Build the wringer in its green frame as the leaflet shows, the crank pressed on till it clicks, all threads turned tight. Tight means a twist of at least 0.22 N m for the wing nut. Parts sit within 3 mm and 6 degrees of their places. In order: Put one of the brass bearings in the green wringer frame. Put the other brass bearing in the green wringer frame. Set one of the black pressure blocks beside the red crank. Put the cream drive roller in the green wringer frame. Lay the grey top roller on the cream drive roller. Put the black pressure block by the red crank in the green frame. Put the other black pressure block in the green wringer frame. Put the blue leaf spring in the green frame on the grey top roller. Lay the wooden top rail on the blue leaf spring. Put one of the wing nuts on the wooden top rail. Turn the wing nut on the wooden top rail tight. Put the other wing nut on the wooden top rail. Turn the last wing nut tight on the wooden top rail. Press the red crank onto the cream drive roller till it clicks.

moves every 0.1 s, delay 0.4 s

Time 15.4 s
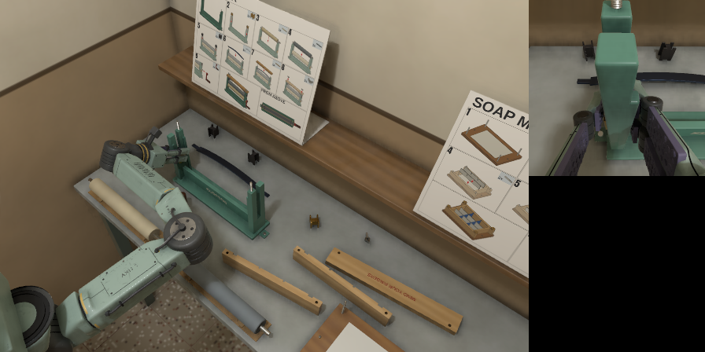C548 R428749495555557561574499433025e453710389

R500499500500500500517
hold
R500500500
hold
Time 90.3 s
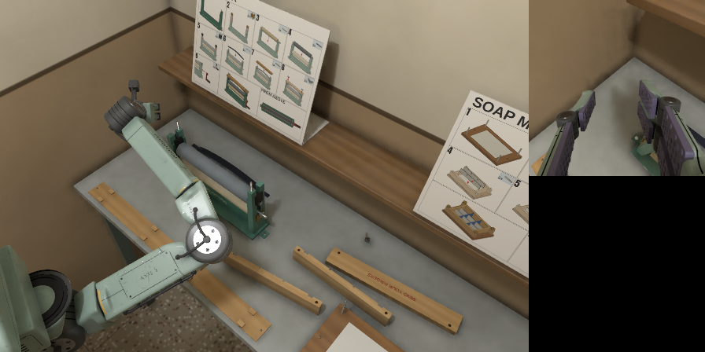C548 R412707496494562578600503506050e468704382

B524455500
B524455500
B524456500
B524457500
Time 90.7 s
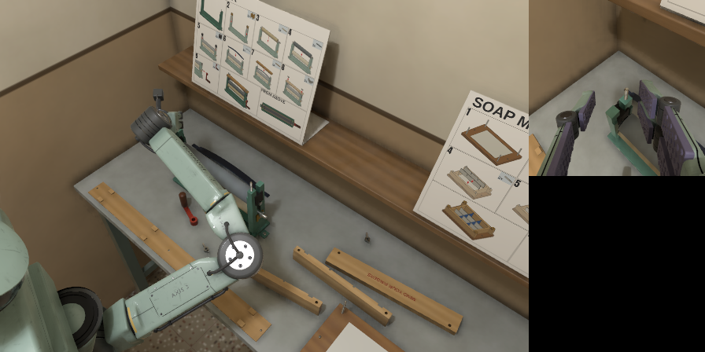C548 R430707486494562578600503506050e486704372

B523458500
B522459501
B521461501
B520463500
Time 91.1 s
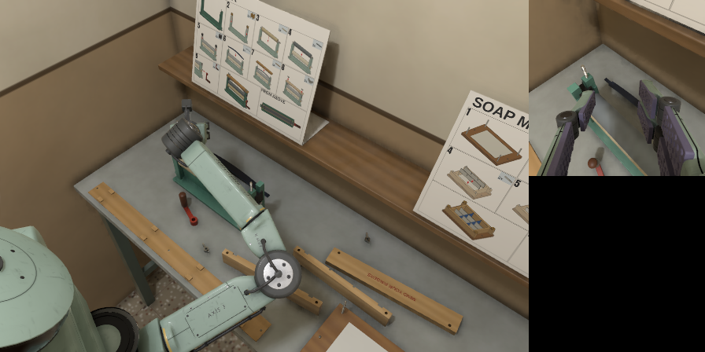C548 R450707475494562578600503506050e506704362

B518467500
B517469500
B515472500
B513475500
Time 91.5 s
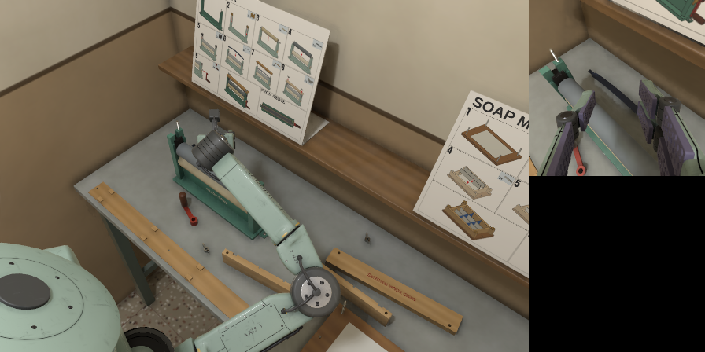C548 R467707465493562578600503506050e523704352

B511479500
B509483500
B507488500
B505492500
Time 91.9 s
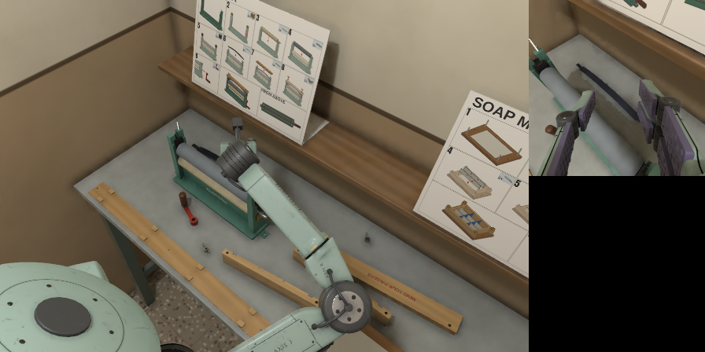C548 R480707458493562578600503506050e536704345

hold
hold
hold
hold
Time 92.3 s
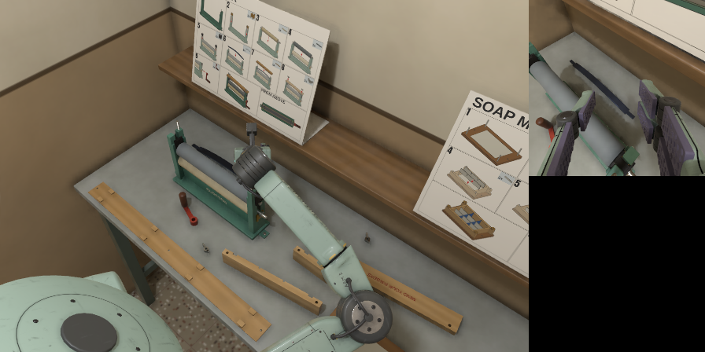C548 R488707454493562578600503506050e544704341

hold
hold
hold
R496509509500496500500
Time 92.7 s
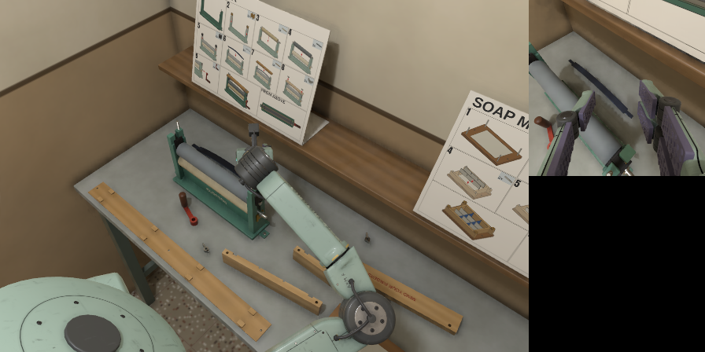C548 R488707454493562578600503506050e545704340

R492519518501492500500
R488529528501488500500
R486535534501485499500
R484536537501483499500
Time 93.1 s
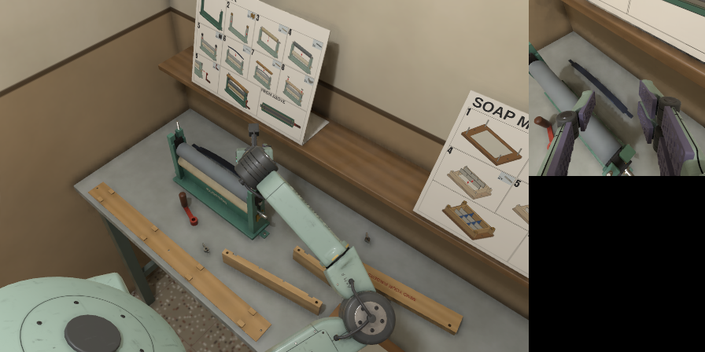C548 R488707454493562578600503506050e545704340

R484536537502483499500
R485536535502484499500
R486536532502485500500
R487534527502487500500
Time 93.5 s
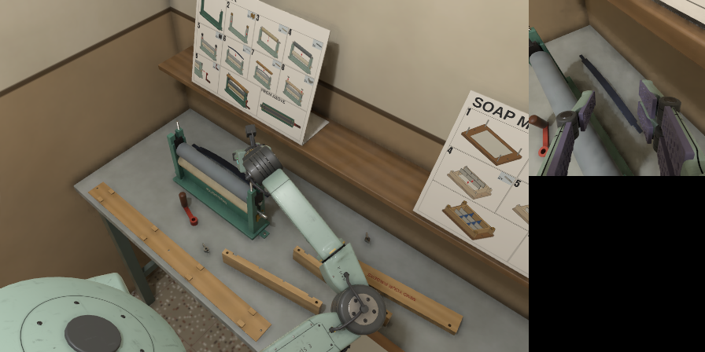C548 R483720466479561576597502525050e543712347

R488533523503488500500
R489533520503488500500
R491533518502488500500
R493533517502487501500
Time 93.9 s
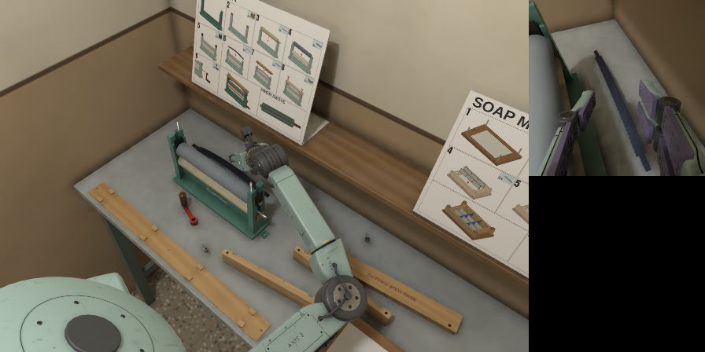C548 R477735481462560570588501547050e537724358

R495531517502486501500
R498525514501487502500
R500516509500490502500
R501508505
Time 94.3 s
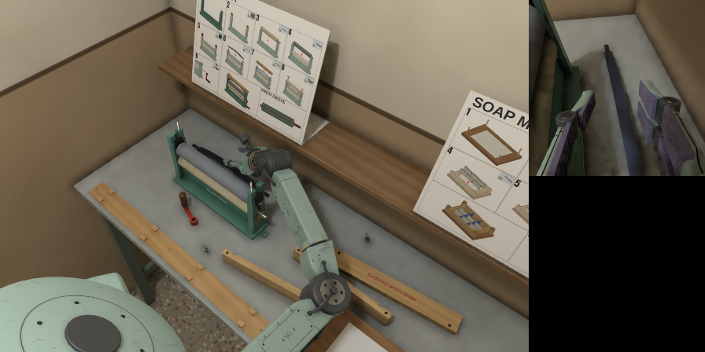C548 R473749489450558564578499562050e530734365

hold
hold
R501500500500500500500
hold
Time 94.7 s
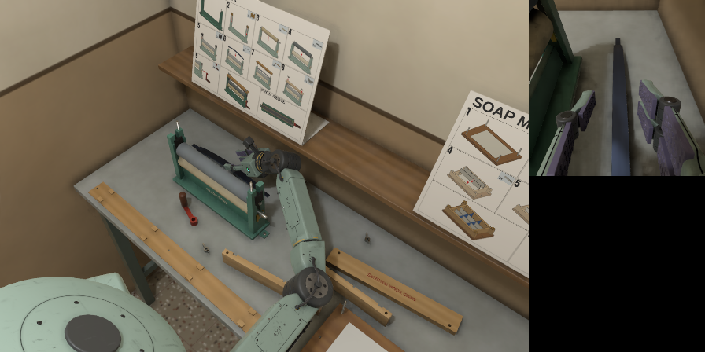C548 R472759494438556555566500575050e521741372

R500500500
hold
hold
R503504498498500497488
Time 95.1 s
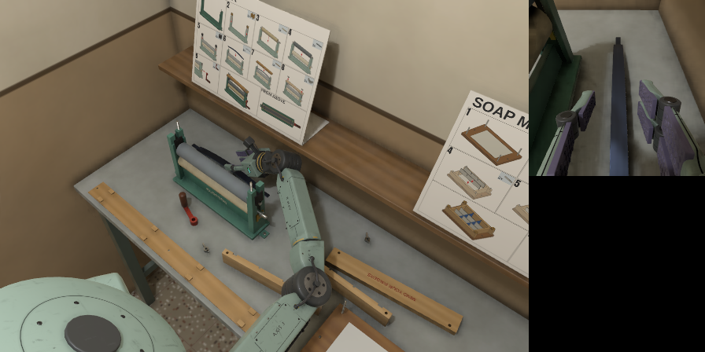C548 R472759495438556555566500575050e520741373

R506509496495500493500
R509514494492500490500
R510518493490500489500
R507518495493500493500
R503516498
R501510500
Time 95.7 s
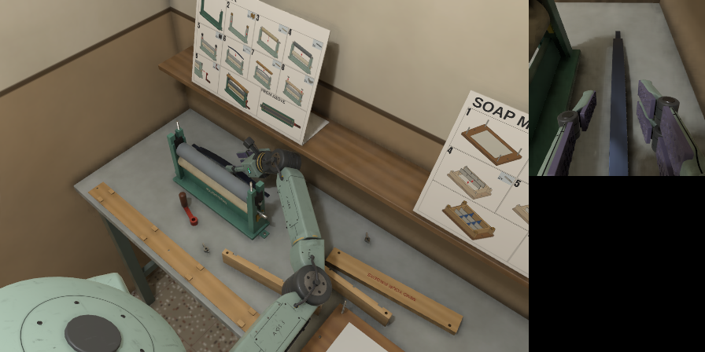C548 R473761494440560553566500575045e520739373

hold
hold
hold
hold
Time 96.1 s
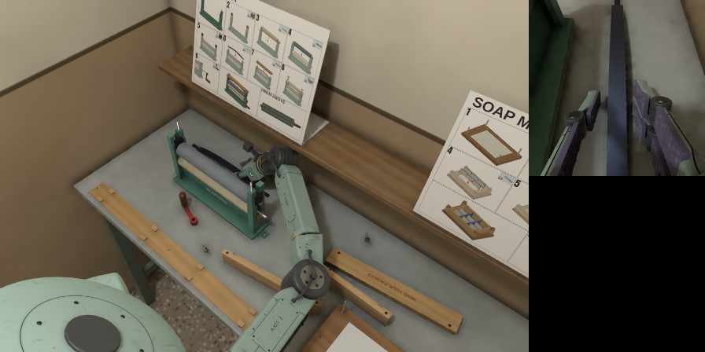C548 R476768492447571547566500575038e519736374

R500500500500500500462
hold
hold
hold
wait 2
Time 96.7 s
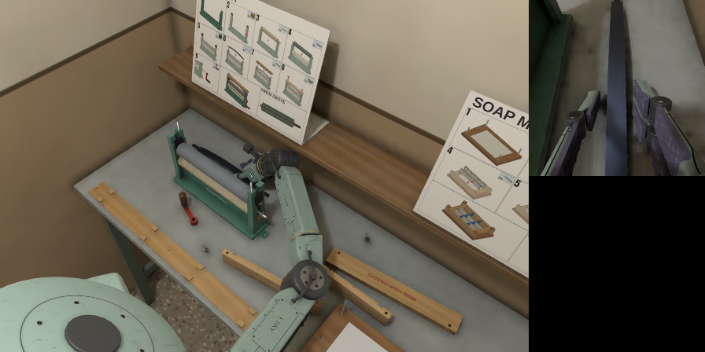C548 R476769492447571547566500575036e519737374

hold
hold
hold
hold
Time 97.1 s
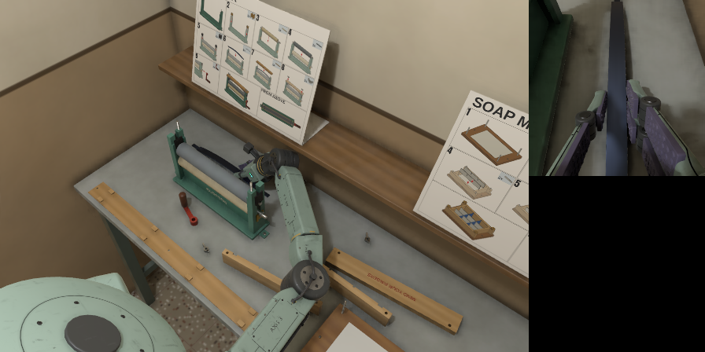C548 R476769492447571547566500575022e519737374

R505497495
R512494489
R518494485
R519496484
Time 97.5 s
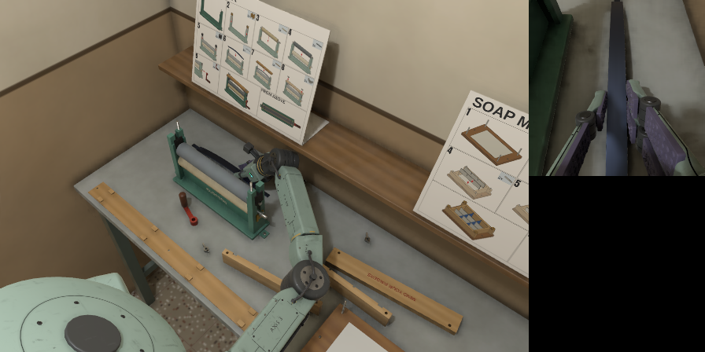C548 R476769492447571547566500575022e519737374

R519499483
R518500484500500500500
R514503487
R509505492
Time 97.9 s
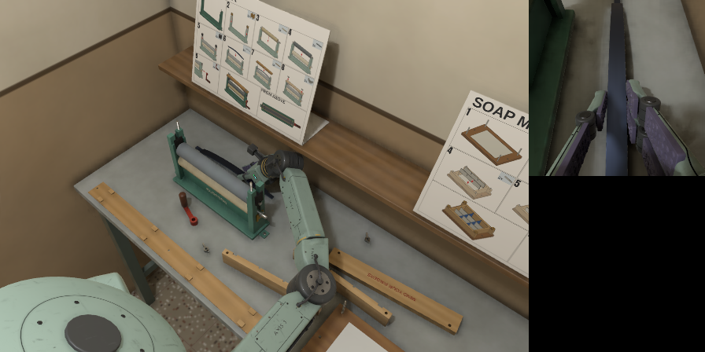C548 R481767488447571547566500575022e524737371

R504504496
hold
hold
hold
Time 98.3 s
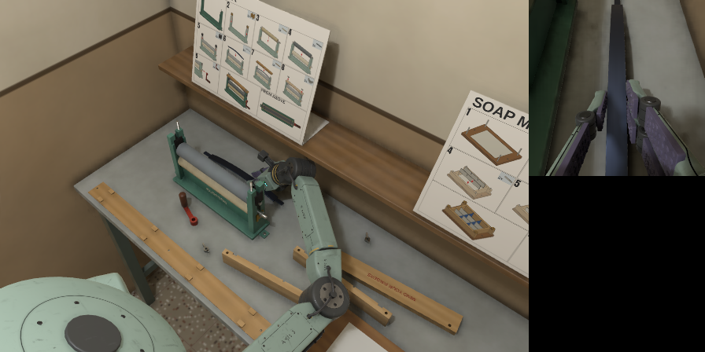C548 R488767482447571547567500575022e530739364

R500500500500500500516
hold
hold
hold
hold
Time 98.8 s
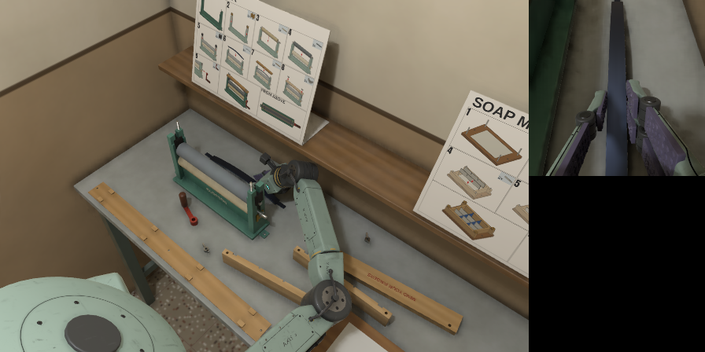C548 R489769481447571547566500575022e531740363

hold
R497499504
R490498510
R483498514
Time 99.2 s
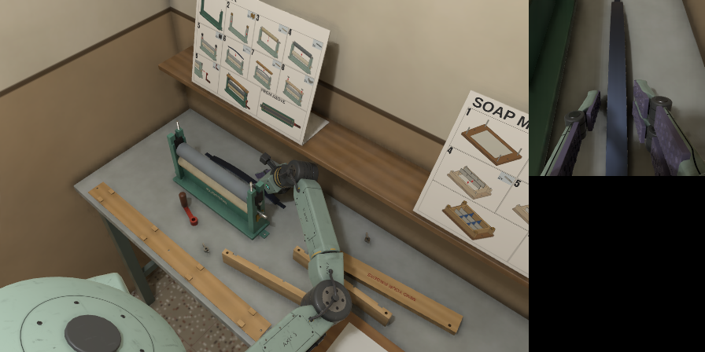C548 R489769481447571547566500575038e531740363

R480499516
R482501516
R485503514
R490503509
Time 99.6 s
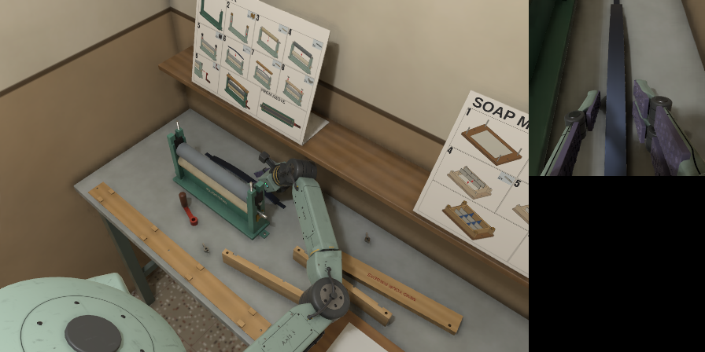C548 R487768483447571547566500575038e529739365

hold
hold
hold
R500500500500500500462
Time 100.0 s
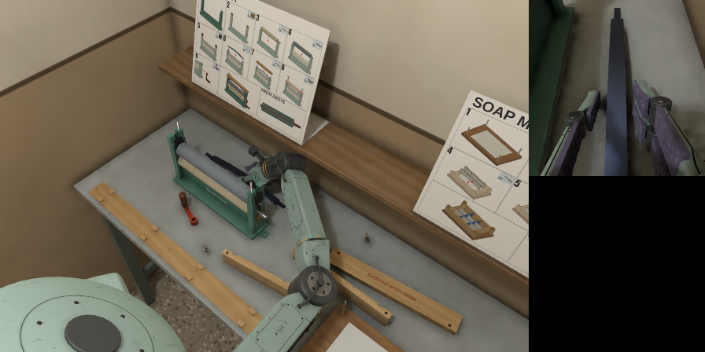C548 R480769489447571547566500575038e523737371

hold
hold
hold
hold
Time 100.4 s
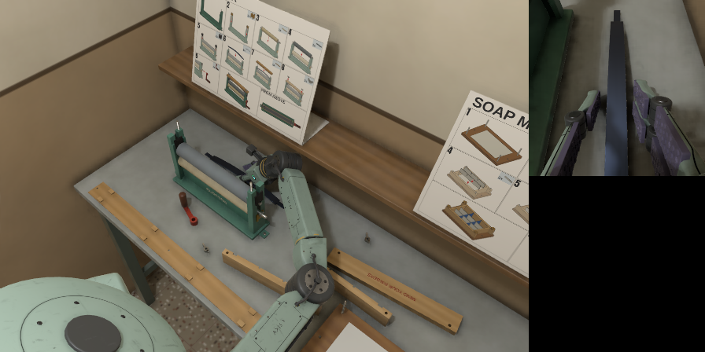C548 R478769490447571547566500575038e522737372

hold
hold
hold
hold
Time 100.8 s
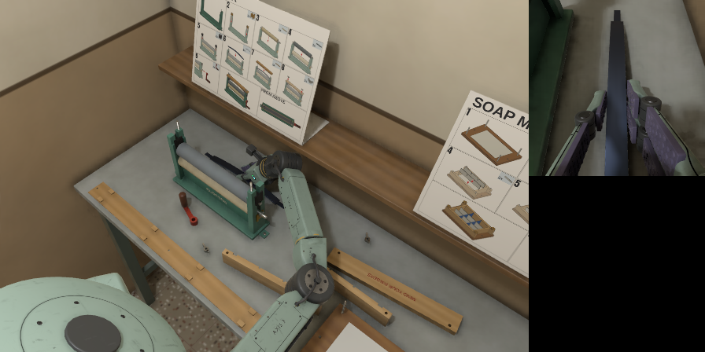C548 R478769490447571547566500575022e522737372

hold
R503491495501501500500
R506481489503503499500
R512477481505505498500
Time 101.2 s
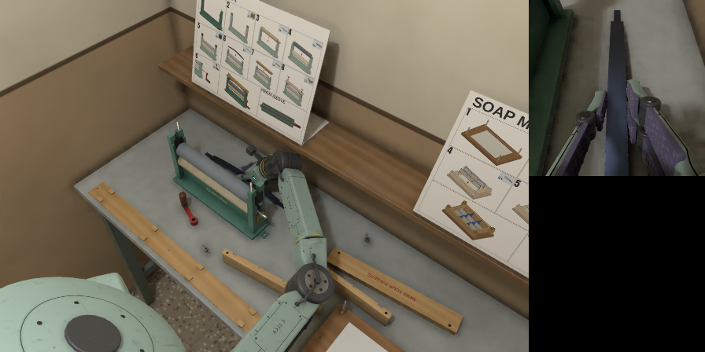C548 R478769490447571547566500575022e522737372

R516479475505505498500e529503469
R519481474505504499500e527503469
R519481476504503500500e522502472
R519479477503502500500e519498475
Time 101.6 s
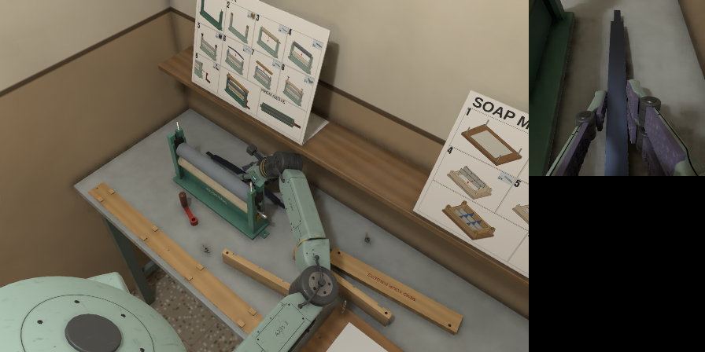C548 R480766488449570549568498573022e525736369

R520478477503502500500
R519477478
R519476477501500501500
R517474475500499501500
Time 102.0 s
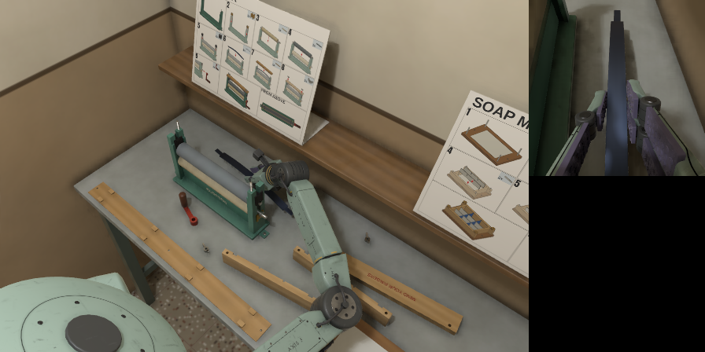C548 R487757478455568558573491568022e536737357

R517472472499499502500
R517470469499498502500
R516470469499497502500
R514470469498497502500
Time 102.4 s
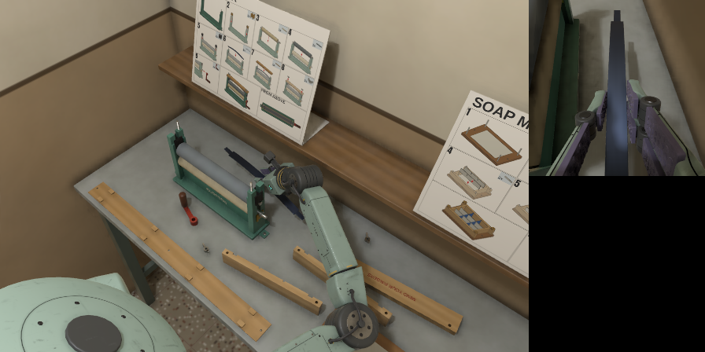C548 R495748468456566561574489566022e543735347

R513471468498497502500
R511472467498497502500
R511473467499497502500
R510473465499497502500
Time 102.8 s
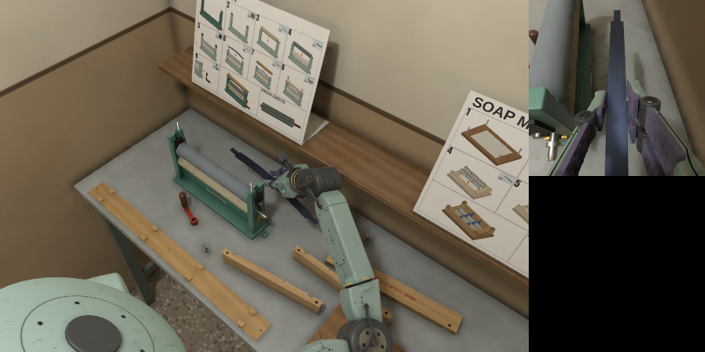C548 R502736455453565559573491568022e548731337

R509474464498498502500
R508475462498498502500
R506476461498497501500
R505479463
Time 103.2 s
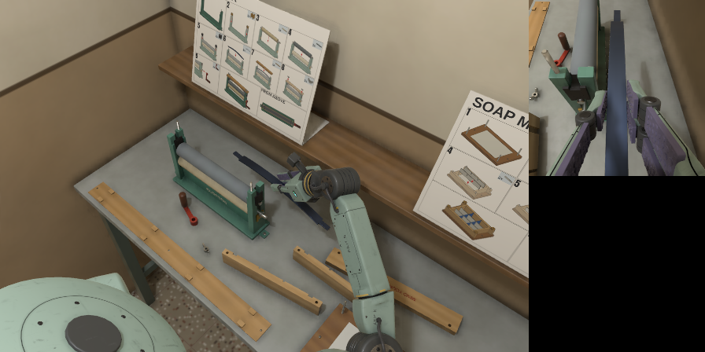C548 R507724441449565556571495571022e552728329

R504482464498498500500
R505485461497498499500
R507487458496498498500
R508489462496498498500
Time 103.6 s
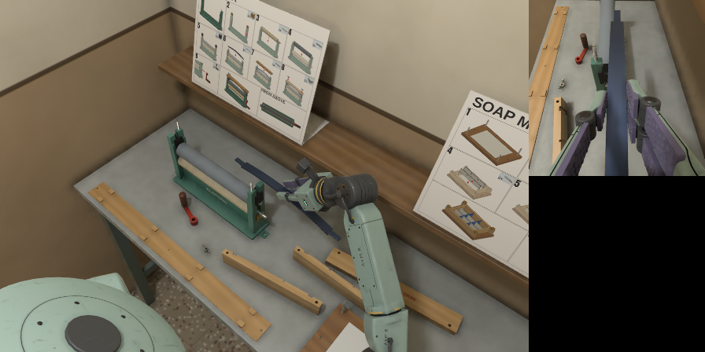C548 R511714425446566553569498573022e554724319

R508492473497499499500
R505496485
hold
hold
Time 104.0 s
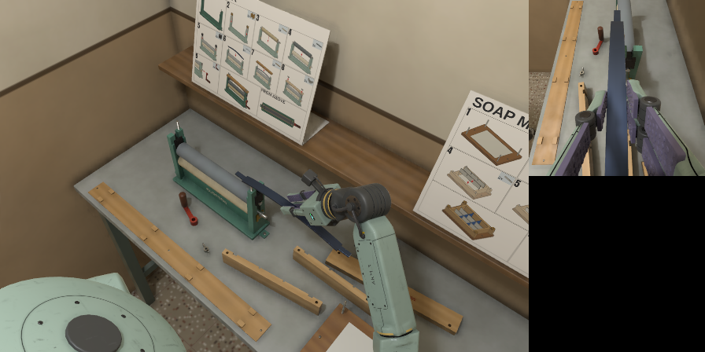C548 R513708408447569549567499574022e555722308

hold
hold
hold
B499502500
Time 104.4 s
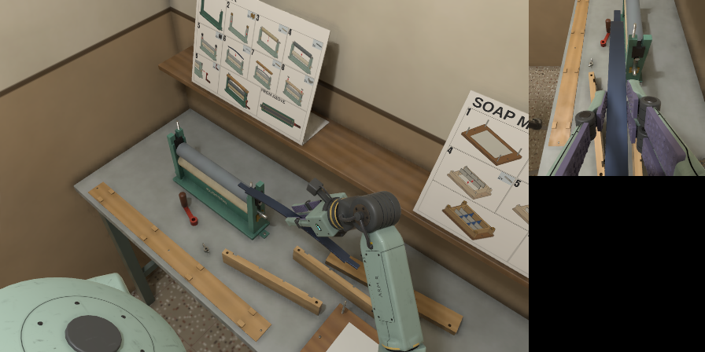C548 R515706401447571547567500575022e555721303

B498506500
B497511500
B496515500
B495520500
B493523500
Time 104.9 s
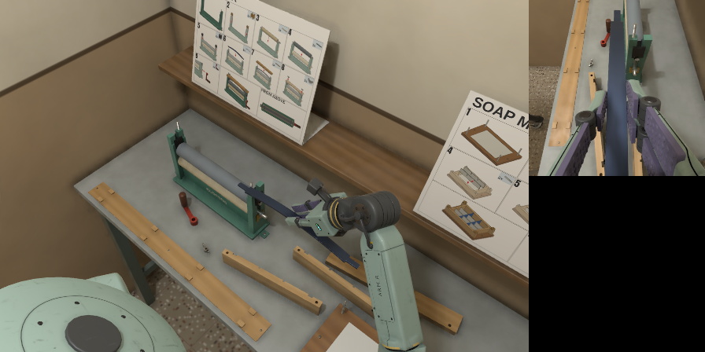C548 R515706401447571547566500575022e555721303

B492527500
B492530500
B491534500
B490536500
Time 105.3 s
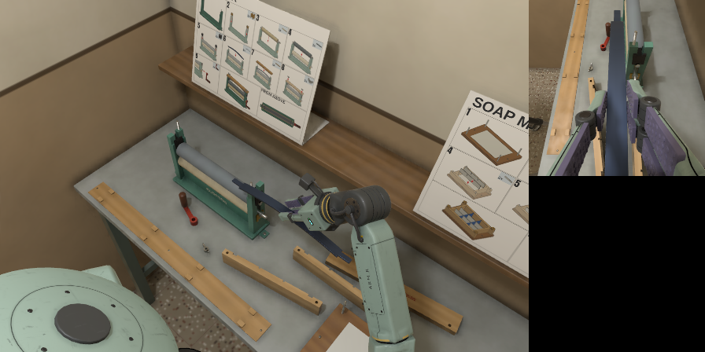C548 R510706405447570547566500575022e550721308

B489538500
B488541500
B487543500
B488543500
